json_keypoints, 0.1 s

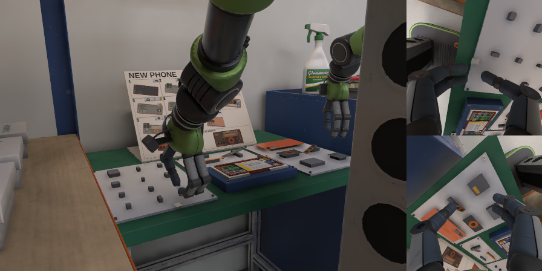R 296 -291 86, 0 0 -100, -86 50 0, 66, tips 0 -42 145, 12 41 147, -12 41 147. L 223 221 34, 12 2 -99, 98 18 12, 21, tips 0 20 129, 12 -18 130, -12 -18 130. Base. Camera -282 428 271, 87 -44 -23, -46 -89 -2
{"right": {"points": [295.5, -291.5, 206.0, 332.9, -312.9, 86.0, 258.5, -269.7, 86.0], "thumb": [0.0, -42.0, 145.3], "index": [11.5, 41.5, 147.0], "middle": [-11.5, 40.7, 147.0]}, "left": {"points": [208.3, 218.8, 152.7, 242.9, 224.9, 36.2, 203.1, 217.5, 31.1], "thumb": [0.0, 19.7, 129.0], "index": [11.5, -18.3, 130.3], "middle": [-11.5, -18.1, 130.5]}, "base": [0.0, 0.0, 0.000]}

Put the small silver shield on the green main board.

{"right": {"points": [296.3, -291.7, 206.0, 333.6, -313.1, 85.9, 259.2, -269.9, 86.0], "thumb": [0.0, -42.3, 145.3], "index": [11.5, 41.6, 147.0], "middle": [-11.5, 41.0, 147.0]}, "left": {"points": [209.2, 219.3, 149.5, 243.9, 225.1, 33.0, 204.1, 217.6, 27.9], "thumb": [0.0, 19.8, 129.0], "index": [11.5, -18.5, 130.6], "middle": [-11.5, -18.5, 130.7]}}
